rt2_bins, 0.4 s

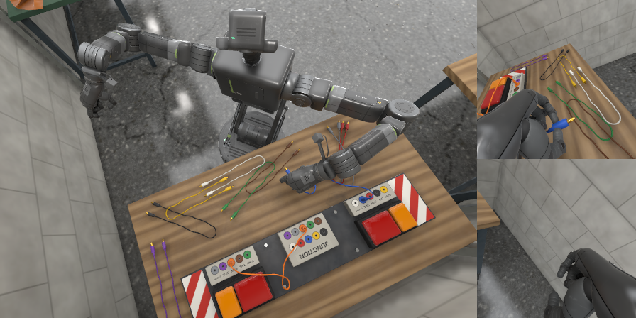R 421 -469 1041, 0 1 -100, 92 -39 0, 15, tips 17 26 106, 17 68 108, 6 43 74, -10 40 67, -22 39 60. L 380 284 983, -17 -23 -96, -80 60 0, 2, tips 18 -34 107, 19 -56 108, 6 -45 63, -10 -43 56, -22 -42 51. Base. Camera 620 211 1781, -27 -15 -95, -39 92 -4

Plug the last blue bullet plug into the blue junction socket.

0 128 128 128 128 128 128 216 128 128 128 128 128 128 128 128 128 128 128 128 128 128 128 141 139 144 145 115 121 255 128 128 128 128 128 128 128 128 128 128 128 128 128 128 128 128 128 128
